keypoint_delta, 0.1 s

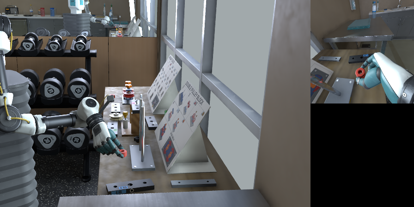R -114 580 1243, 68 73 -3, -5 0 -100, 16, tips 15 24 124, 15 66 125, 6 45 63, -10 41 57, -22 42 52. Base. Camera 661, 1 30 95, 100 -2 0

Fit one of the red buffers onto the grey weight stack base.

R499452532498500493502500523t501517496i503483495m500500500r499500500l501499501 B500500500
